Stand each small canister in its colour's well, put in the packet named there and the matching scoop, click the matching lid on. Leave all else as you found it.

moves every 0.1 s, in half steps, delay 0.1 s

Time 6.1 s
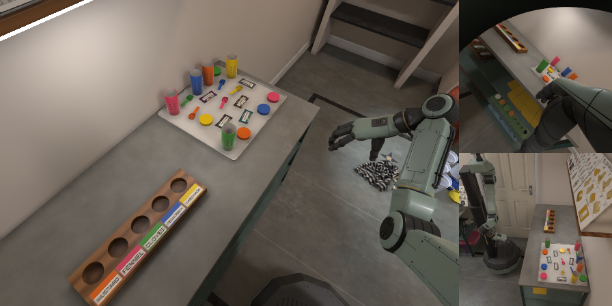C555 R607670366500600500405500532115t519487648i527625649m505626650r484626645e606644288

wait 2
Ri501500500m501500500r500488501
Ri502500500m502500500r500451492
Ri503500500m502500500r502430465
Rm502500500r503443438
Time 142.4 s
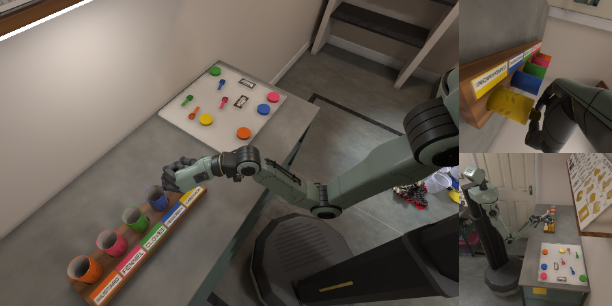C555 R454673347426536556440500420011t522534629i523576631m508553582r487549573e584694330

Rt500498500i500501500
Rt500494500i499506499
Rt500491501i499509499m500500504r500499503
Rt500495500m500500506r500499505
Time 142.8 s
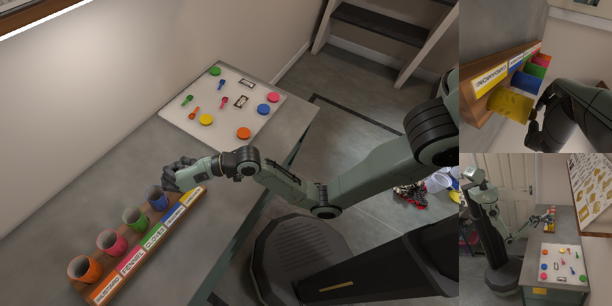C555 R454673347426536556440500420015t522531629i523579631m508553582r487549573e584694330

Rm500500506r500499505
Rr500500504
hold
Rm500500501
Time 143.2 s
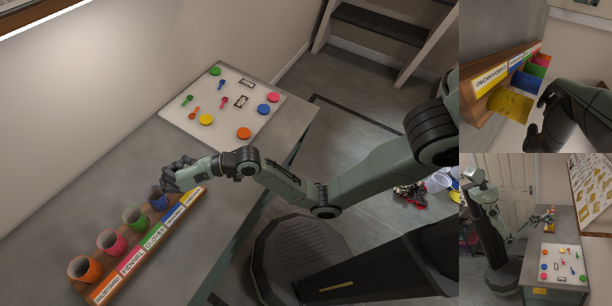C555 R454673347426536556440500420024t522526629i522586630m508552588r487548578e584694330

hold
hold
R500486503t500497500i500503500
R506472509498502499500
R516460529493510493500
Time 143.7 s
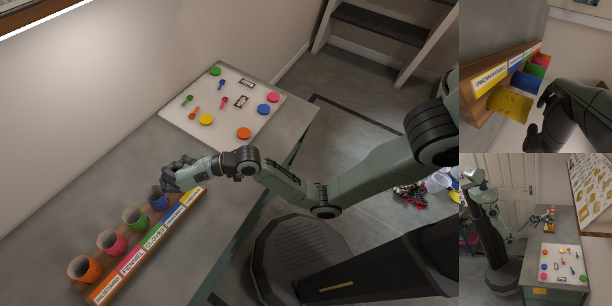C555 R454671347426536556440500420025t522525629i522587630m508552589r487548579e584694330

R527454554486520485500
R540458578481528479500
R549470597474534474500
R551484606472538474500
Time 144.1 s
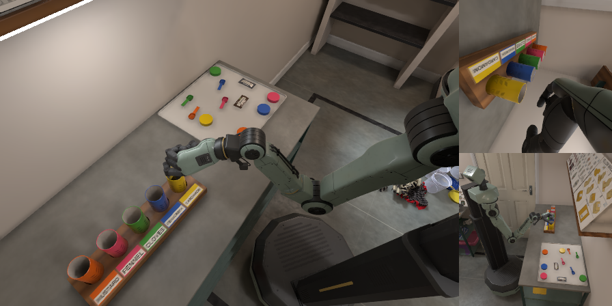C555 R460663358437548561430499429028t522523629i522589630m508552589r487548579e575691334

R553494607470538476500
R555502609466538478500
R555508609465538480500
R554512610466538483500
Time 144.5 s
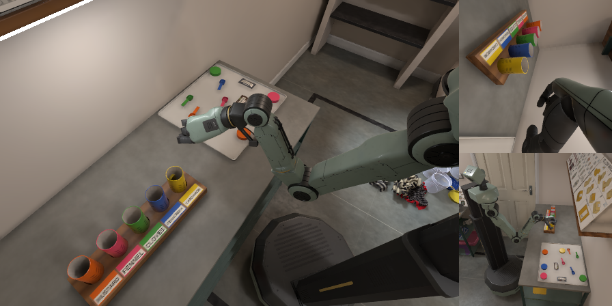C555 R473662382465572560413499451028t522523629i522589630m508552589r487548579e566686345

R554516610466538485500
R554518610464538489500
R556518610463538490500
R556520610463538493500
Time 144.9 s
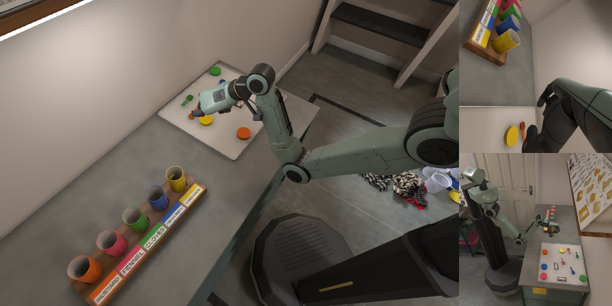C555 R486666405489589545402499478028t522523629i522589630m508552589r487548579e564681359

R556524610465538497500
R556528610464538501500
R558532608463536503500
R559538607464536506500
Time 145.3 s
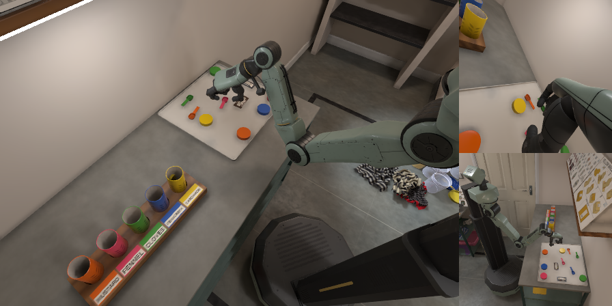C555 R499672429501598518400499507028t522523629i522589630m508552589r487548579e568676375

R557544605467536508500
R555550601467536511500
R552558592469536512500
R543560573473532513500
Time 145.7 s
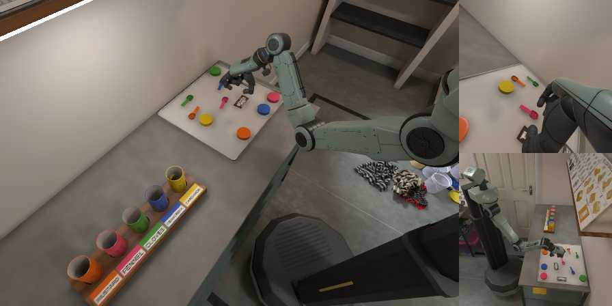C555 R512682451496599490406500534029t522523629i522589630m508552589r487548579e577672387

R533558553482524512500
R518546530490514507500
R505532511498508503500
R499516502502504501500
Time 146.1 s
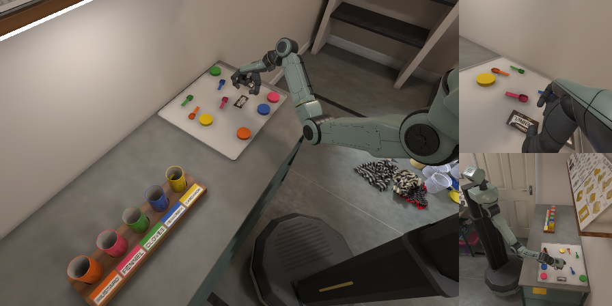C555 R519694463485596474414500551029t522523629i522589630m508552589r487548579e584671391

hold
hold
R500514500
R503528500
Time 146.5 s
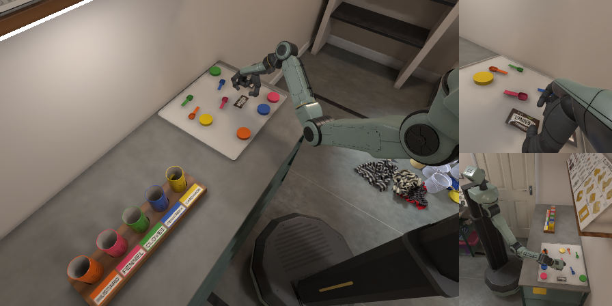C555 R519696463484596475415500553029t522523629i522589630m508552589r487548579e584672390

R504540498500498500500
R503544500
R502534501
R500518500
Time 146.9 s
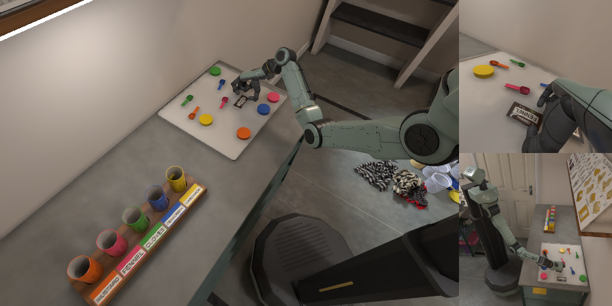C555 R520704463485596475414500552029t522523629i522589630m508552589r487548579e585673388

R500506500
hold
hold
hold
hold
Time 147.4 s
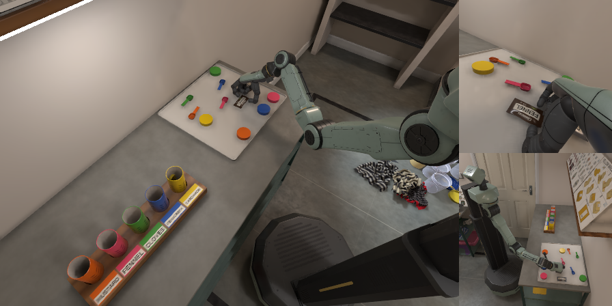C555 R520706463485596475414500552028t522523629i522589630m508552589r487548579e586674388

Rt500503500i500496500
Rt500504500i500495500
Rt500505500i500495500
Rt500504500i501495500
Rt500503500i501495500
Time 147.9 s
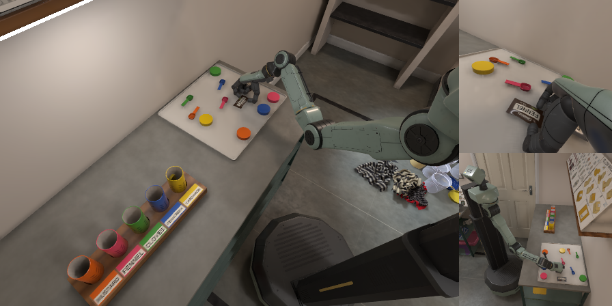C555 R520706463485596475414500552021t522527629i523584630m508552589r487548579e586674388

Rt500503500i501495500
Rt500503500i500495500
Rt500503500i500495500
Rt500504500i500495500
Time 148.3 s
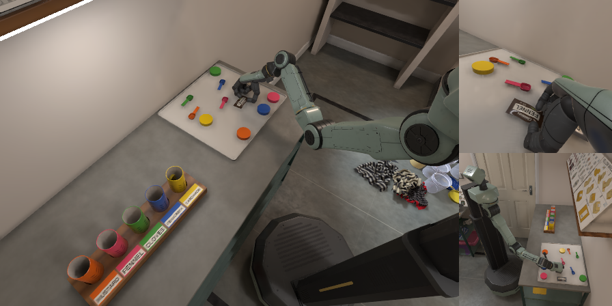C555 R520706463485596475414500552015t522531629i523578631m508552589r487548579e586674388

Ri501495500
Rt500504499i501495500
Rt500504499i501494500
Rt500504499i500494499
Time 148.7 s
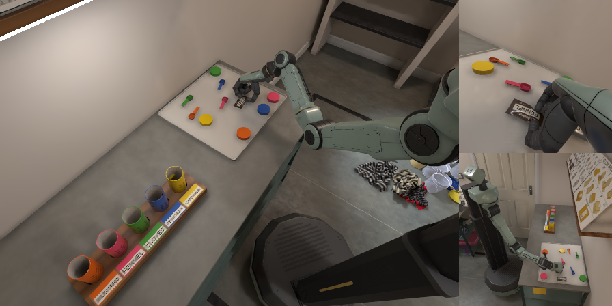C555 R520706463485596475414500552009t522534629i524573631m508552589r487548579e586674388

Rt500504500i500494500
R501502498t500504500i501494500
Rt500504500i501494500
R500502500t500505499i501494499
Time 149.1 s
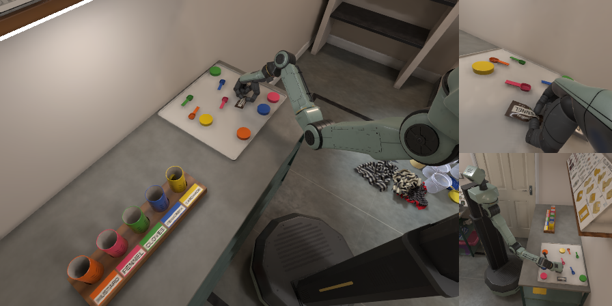C555 R520706463485596475414500552003t522537630i525567631m508552589r487548579e586674388

Rt500506499i500499499
Rt500506499
Rt500506499
Rt500506500
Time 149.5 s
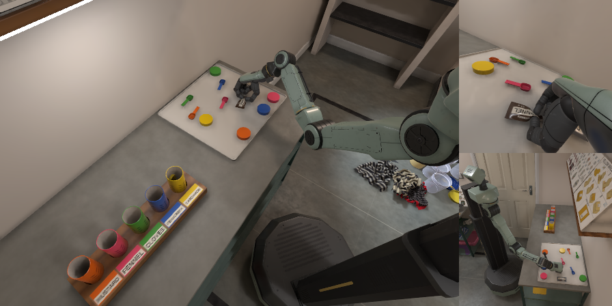C555 R520706463485596475414500552000t522542629i525566631m508552589r487548579e586674388

hold
Rt500502499i500497499
Rt501504497i501494498m500500498r500500498
Rt501506496i502492496m500499496r500500496
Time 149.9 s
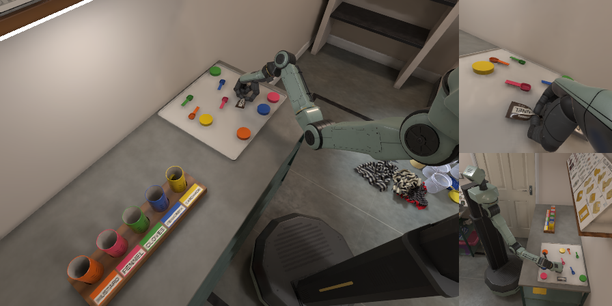C555 R520706463485596475414500552000t522544630i525567631m508552589r487548579e586674387

hold
R500490500i501494497m500500496r500500496
R498470499t500504498i500496498m500500496r500500497
R493446490504496498500t500503499i500497499m500500496r500500497
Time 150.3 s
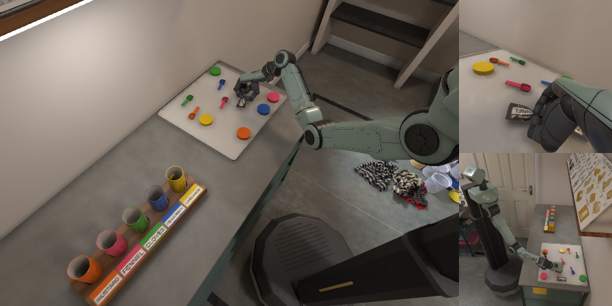C555 R520705463485596475414500552000t522544629i525565630m508552584r487549574e586674388

R483426473507490493500m500500497r500501497
R466418451511484491500t501504498m500501498
R451422428517478487500i501496498m500501498r500501498
R443432412519476487500t501505498i501495498m500501497r500501498
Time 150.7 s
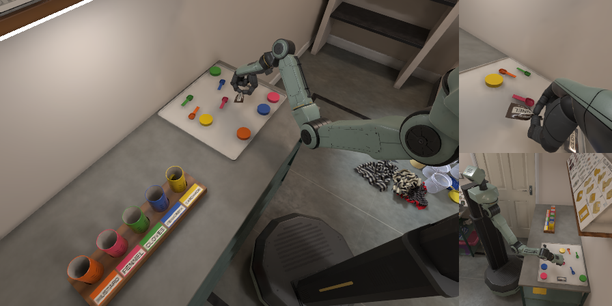C555 R515689455491598481410500544000t522545629i525565631m508553580r487549571e582672388

R437440403519474487500t501506497i501495497
R435448399521472488500i501494497m500501497r500501498
R433454395520472490500t501506497r500501498
R434458393520474490500
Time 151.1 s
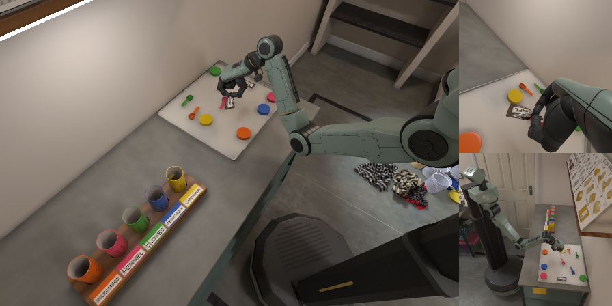C555 R501676435503600498403503526000t522545628i525565631m508554577r487551568e571673381

R434462393521474491500
R432464392522472494500
R434466393522472494500
R434468393522474496500
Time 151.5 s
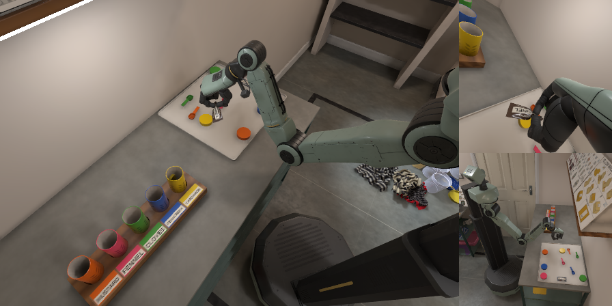C555 R487668412507598516400506507000t522545628i525565631m508554576r487551567e559673370

R434470393521474498500
R435472392523472499500t501505498i501495497
R437472393523472499500t500503499i500496498m500500501r500500501
R437474393523472499500m500499502r500499502
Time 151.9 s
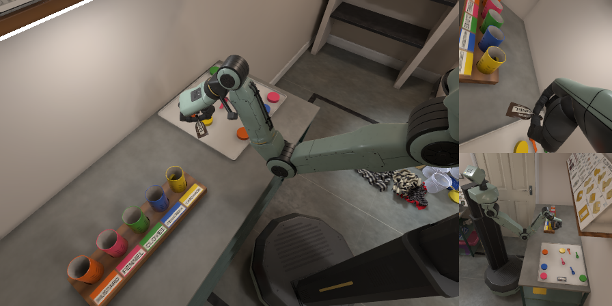C555 R472661388504594535401509487000t522545629i525565632m508554576r487551567e548671357

R437476393523472502500m500499503r500499503
R437476393524472505500m500499503
R439476394524472505500r500500502
R440478392523472506500
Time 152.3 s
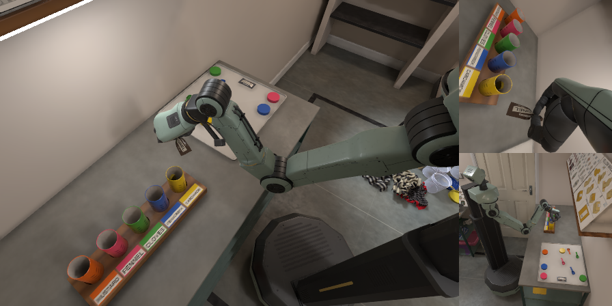C555 R457655365493585552406512468000t522545629i525565631m508553579r487550570e539669342

R438480391521472508500
R437480393521472508500t501504498i501496497
R439482394523472509500t501505498i501495497m500501499r500500499
R440486395522470511500m500501498r500501497
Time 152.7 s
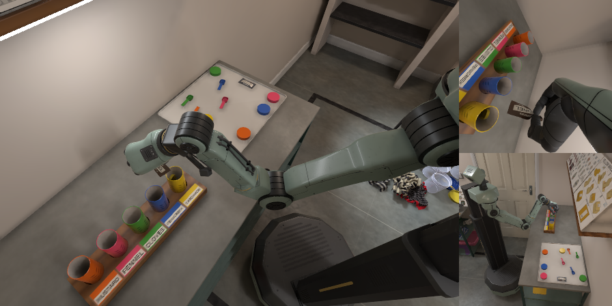C555 R443650342478575563414515452000t522545629i525564631m508553580r487550571e535666327

R440488395521470512500t501506497i501494497m500501497
R439490397519470514500t501507497
R437496395519470514500m500500498r500500499
R439504397518470516500
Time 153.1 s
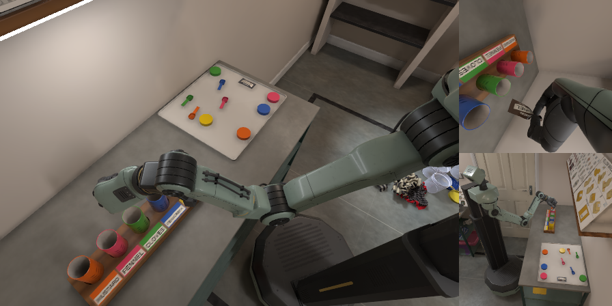C555 R428647318457561567425517436000t522545629i525564631m508554577r487551568e533663314

R439510399518470516500i501494497
R447518413515472513500
R461524435511478513500t501506497
R475528460506484509500
